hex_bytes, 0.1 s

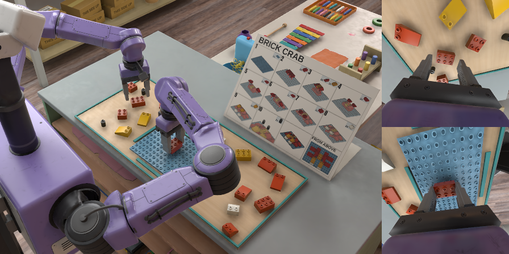R -53 958 944, 0 100 0, -68 0 -73, 46. L -187 949 1178, 0 100 0, -96 0 -28, 62. Base. Camera 1004, 0 68 73, 100 0 0

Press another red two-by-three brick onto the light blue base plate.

7FD80081D8008008009D1800800842800800800572800800800
